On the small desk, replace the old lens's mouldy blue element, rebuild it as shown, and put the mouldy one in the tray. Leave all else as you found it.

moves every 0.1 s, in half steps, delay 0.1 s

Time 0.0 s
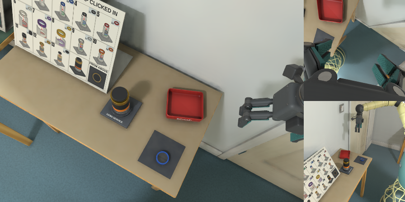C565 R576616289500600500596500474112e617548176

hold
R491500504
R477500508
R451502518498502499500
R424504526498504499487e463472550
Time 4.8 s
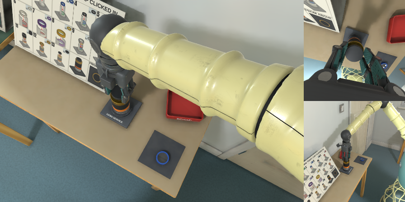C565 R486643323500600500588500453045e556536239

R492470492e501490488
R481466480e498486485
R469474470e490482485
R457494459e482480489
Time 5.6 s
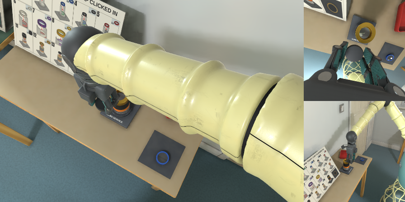C565 R473645310500600500588500453045e549532237

R475602472e469524537
R484592483e473526536
R492574492e479524531
R497554495e485520523
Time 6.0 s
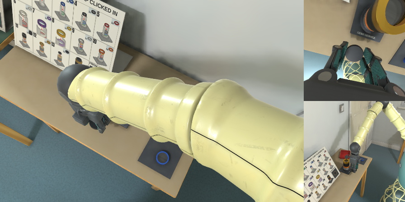C565 R468664305500600500588500453045e544536243

R499538498e489514516
R500522500e493508509
R500514500e496506507
R501510498
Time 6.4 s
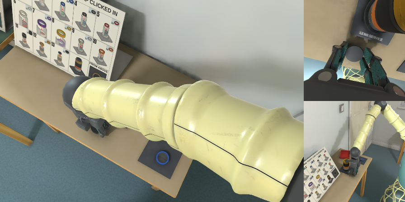C565 R468673304500600500588500453045e541539247

R501508498
hold
hold
R500500500500500500517
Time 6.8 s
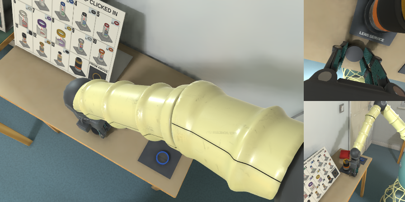C565 R468674304500600500588500453045e541539248

hold
hold
hold
R498498499
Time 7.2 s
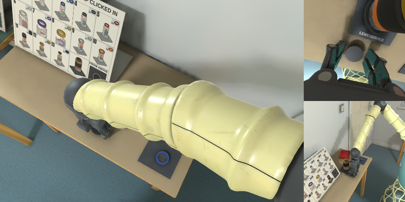C565 R468674304500600500588500453062e541540248

R498486501
R499470502500506500500
R503444503500524500500e504470470
R507418506500542500507e500454454
